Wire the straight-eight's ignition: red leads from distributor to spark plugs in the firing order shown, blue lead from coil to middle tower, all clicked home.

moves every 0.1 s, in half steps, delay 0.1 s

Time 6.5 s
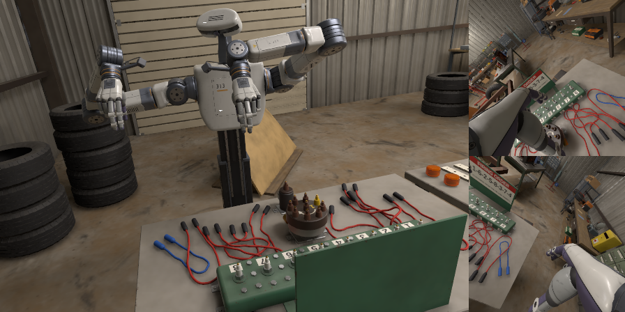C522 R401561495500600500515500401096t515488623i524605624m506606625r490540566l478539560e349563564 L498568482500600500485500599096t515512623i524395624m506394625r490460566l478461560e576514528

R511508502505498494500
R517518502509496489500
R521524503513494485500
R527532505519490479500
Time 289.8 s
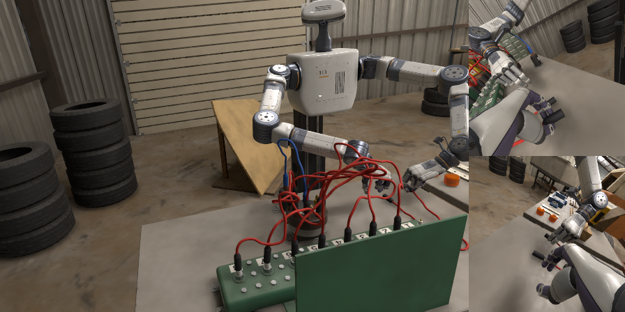C522 R614648507500598521598495522033t515523625i524571625m506571626r490540566l478539559e520585523 L655657517481596521598519502013t515467624i524439625m506439625r490459557l478459552e710569566

R604510515500504500500e589510490 L556502496500518524500r500499499
R597518514e588510494 L538502499500512516500
R566530510e562514502 L518500500499508507500
R530534505e533518508
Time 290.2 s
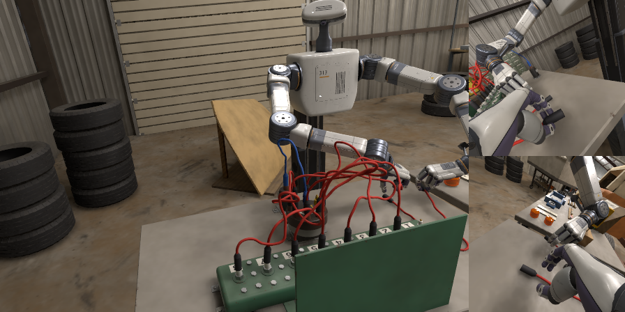C522 R632650509500598522598495520033t515523625i524571625m506571626r490540566l478539559e535587521 L666657517468592524593535491013t515467624i524439625m506439625r490458556l478458551e707577565

R504528501e509514508
Re500506503
hold
Lm500509496r500499500l500500499
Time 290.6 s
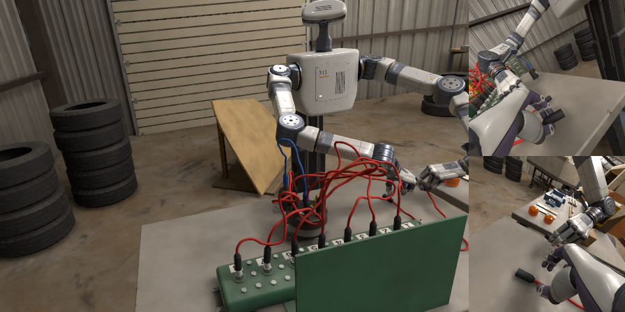C522 R636655509501598521598495520033t515523625i524571625m506571626r490540566l478539559e540589522 L667656517468591524593536489013t515467624i524439625m506439625r490458556l478458551e706577565

hold
R499502504
R497510513
R493520523500498500500
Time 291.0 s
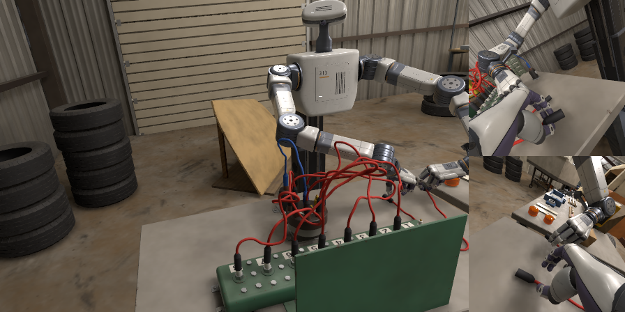C522 R636655510501598521598495520033t515523625i524571625m506571626r490540566l478539559e540590522 L667656517468591524593536489013t515467624i524439625m506439625r490457556l478458551e706577565

R492532533500496500500
R492536530
R496536520
R498532509500498500500
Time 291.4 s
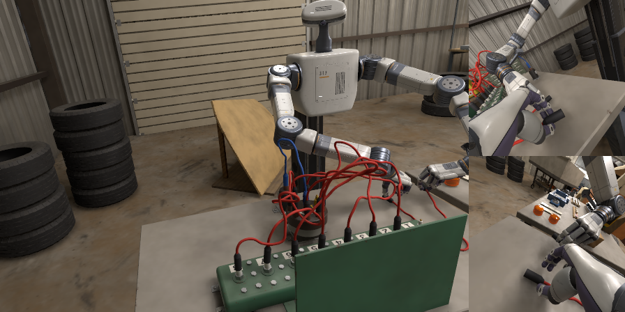C522 R635661515500598521598495521033t515523625i524571625m506571626r490540566l478539559e538593524 L667656517468591524593536489013t515467624i524439625m506439625r490457556l478458551e706577565

R500528503
R502520501
R500512500
hold
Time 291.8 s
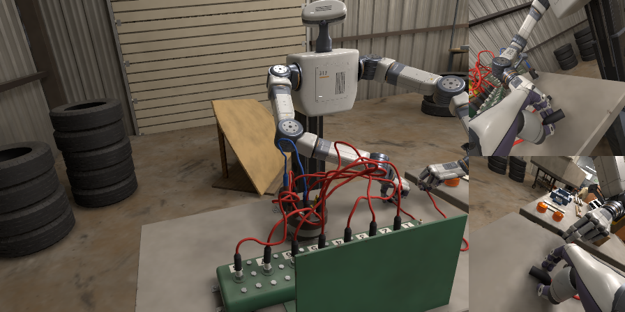C522 R635665516500598521597495522033t515523625i524571625m506571626r490540566l478539559e539595525 L667656517468591524593536489013t515467624i524439625m506439625r490457556l478458551e706577565

hold
hold
Rt500506500i500495500m500494500
hold
Ri500495500m500494500
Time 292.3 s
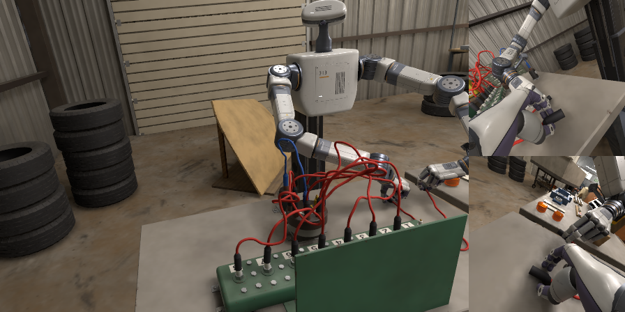C522 R634666516500598521597495522032t515523625i524570625m506570626r490540566l478539559e539595525 L667656517468591524593536489013t515467624i524439625m506439625r490457556l478458551e706577565

Rt500506500i500495500m500494500
Ri500495500m500494500
Rt500505500i500495500m500494500
Rt500501500i500495500m500494500
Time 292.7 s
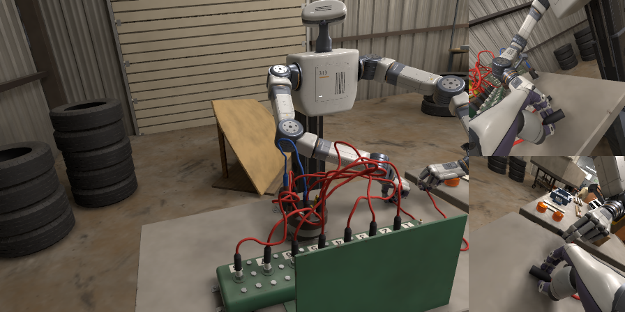C522 R635666516500598521597495522018t515530625i524563625m507562626r490540566l478539559e539595525 L667656517468591524593536489013t515467624i524439625m506439625r490457556l478458551e706577565

Rt500505498i500498499m500498499
Rt501512496i499496498m499496497r500500498l501500499
Rt501519494i498494498m499494497r500500497l501500497
Rt501518494i498493498m499493497
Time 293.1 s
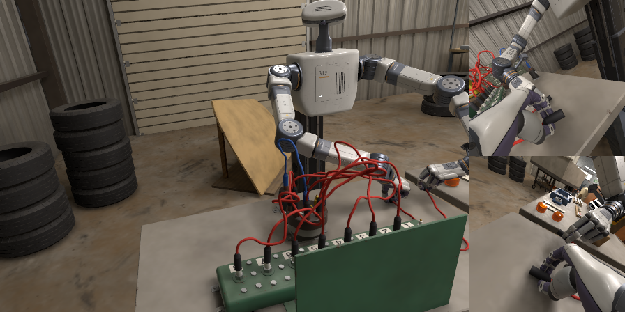C522 R635666516500598521597495522015t515531624i524561625m507561625r490540566l478539559e539596525 L667656517468591524593536489013t515467624i524439625m506439625r490457556l478458551e706577565

Rr500500497
Ri499492497m500492497r500500497l500500498
Rl500500498
R498502499r500500497l500501498
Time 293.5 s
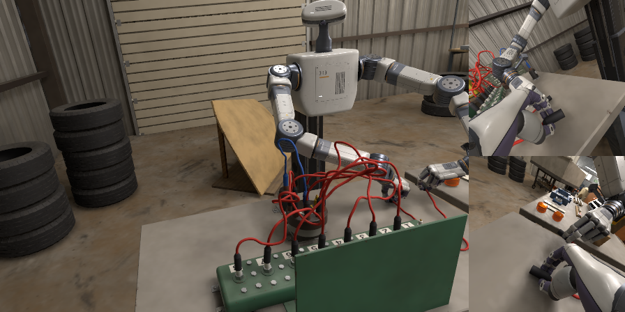C522 R635666516500598521597495522014t515533624i523561625m506561625r491540562l479540556e539596525 L667656517468591524593536489013t515467624i524439625m506439625r490457556l478458551e706577565

hold
Rr500501497l500501498
hold
Lt503484495m500510495
Rr499501498l500501498
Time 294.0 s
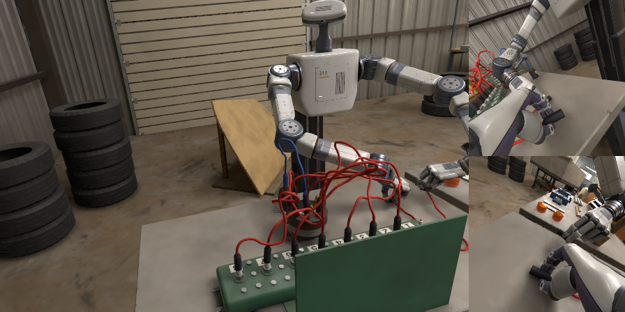C522 R635666516500598521597495522014t515532624i524561625m506561625r491541558l479541553e539596525 L667656517468591524593536489013t515467624i524439625m506439625r490457556l478458551e706577565

Lt502487496i499506498m499509496
Lt501489497i499505499m499507497
R496496505497502500500t502522492i498489496m499489495r500502500 L502496504t501484495i499507498m499509496
R495484512493504502500t503524491i498488496r500502500e482478490 L501486511494498500500t501483495i499508498
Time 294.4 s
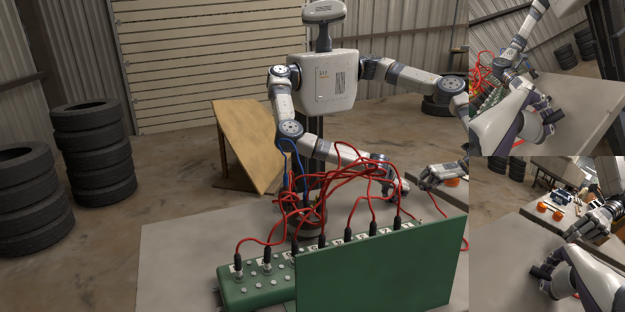C522 R635666516500598521597495522014t515532624i524561625m506561625r490542556l478542551e539596525 L667656517468591524593536489014t516468624i524438625m506440625r490457556l478458551e706577565

R489464522483506504500t502521493i498490497m499490496e468456479 L503468524486496498500
R484440536475510507500t502517495i499492498m500492497e459430471 L502446540476496497500
R476432543468514506500e453420472 L503436548467494498500t501481493i498508497m500510495
R468432539465516506500t502519493i499490496m500490496 L504436546463494497500
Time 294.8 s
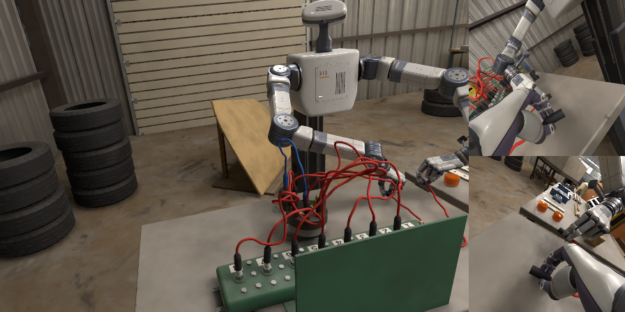C522 R632658520498600509598501517014t515533624i523561625m506561625r490543556l478542551e534589522 L668650521468594514593533487013t515468624i524439625m506440625r490457556l478458551e715571572

R461446527464516508500t502521492i498489496m499489495 L504448538462494498500t502479493i498509497m499511495
R457456513464516508500t503524490i498488495m499488494 L503458530463494497500
R455464506462516507500 L504468522463494497500t501483495i499507498m499509496
R455466503462516507500t504524491 L505472518463494497500
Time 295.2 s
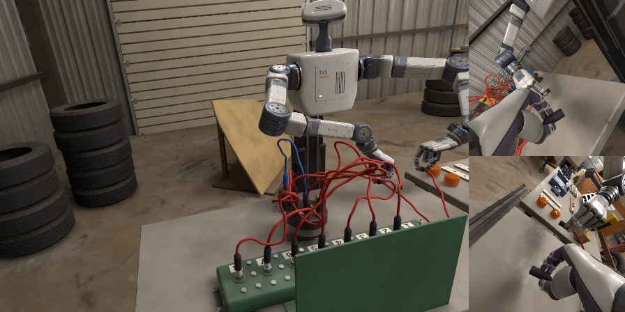C522 R624648524492599486599509506013t514533624i524561625m506561625r490543556l478542551e526577519 L669640527470595488595528484013t515468624i523439625m506440624r490457556l478458551e728562589

R455464506461516508500 L505476518462494498500t501483494
R455464506461516508500 L507476517462494498500
R455466506461516508500 L508478515462494498500
R456466504461518508500 L508480515463494497500
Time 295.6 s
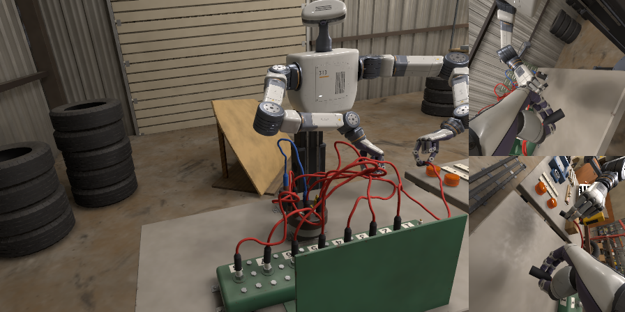C522 R614640524484590460599514491013t514533624i524560625m506561625r490543556l478542551e521576520 L670634530473588461596521481013t515468624i523439625m506440625r490457556l478458551e734560607

R456466504461518508500 L507482514463492497500
R456466504462516509500 L507482514463492497500
R455468506462516509500 L507482514460494497500t501482494i499508498m500510496
R456468504462516509500e525502496 L504482511460494497500t501483495
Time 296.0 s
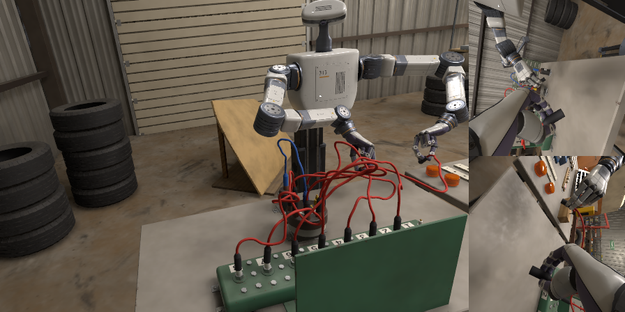C522 R606634524475578443596515478013t514533624i524560625m506561625r490543556l478542551e522577520 L671631531476578442597516481013t515468624i523439625m506440625r490457556l478458551e736560617

R453470502461516508500e528500495 L502484507462494498500t501483494
R450470496461516508500 L500486503462494498500
R445474489461518508500 L495488496461494495500
R442478478462518509500 L488490489461494495500
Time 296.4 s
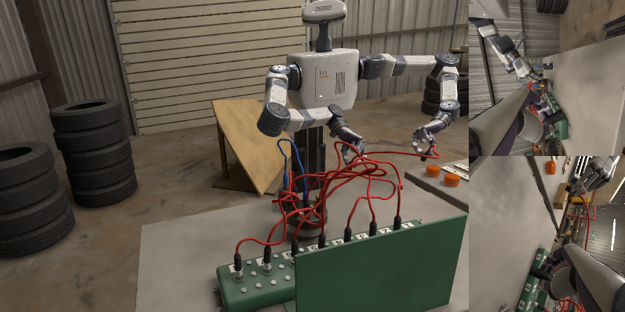C522 R597627524464560429593513465013t514533624i524560625m506561625r490543556l478542551e526577519 L672627532480560423598510482013t514468624i523440625m506440625r490457556l478458551e736561627

R435486464462516509500 L479494479461492495500
R429494448466514508500t504521493i498490497m500490496e465482504 L468502464463492497500t503483494
R428500437471512506500t504517495i498492498m500492497e440486511 L459508450466494496500m499510495
R428504431473512506500e412506524 L452514442469496496500
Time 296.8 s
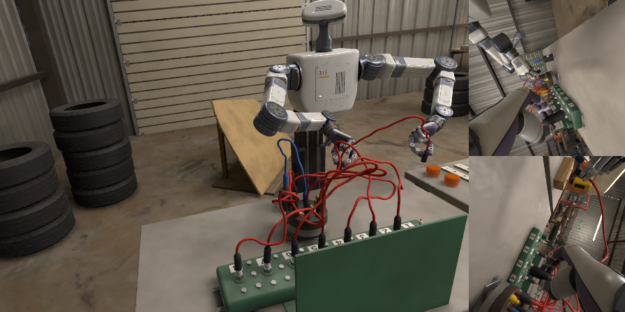C522 R582624515453538421587508452013t515533624i523561625m507561625r490543556l478542551e520575520 L666626525485538409599503485013t514468624i523440625m506440625r490457556l478458551e735569626

R429508432476510506500e399528542 L455514442473496497500
R431508434479510506500t504520493i499491497m499490496e405522544 L458512447480496498500
R438506434480508504500t504522491i499489496m499489495 L464510453487498499500t503480493i499508497m500511495
R446502437485506502500t504524490i498488495m499488494 L468510458493500499500t503483495i499507498m500510496
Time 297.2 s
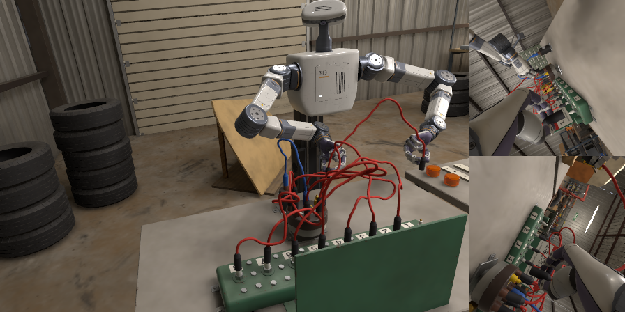C522 R570625504447527420584504446013t515533624i524561625m506561625r490543556l478542551e506579526 L659628516488526404599500487013t514468624i523440625m506440625r490457556l478458551e732580621

R458504442490504502500t503521492i498490496m499490495 L470512458496500499500
R465502445494502500500t503517494i498492497m500492497 L472512459i499506498
R473500449 L471512461497498500500
R473498449497500500500 L471512461497498500500
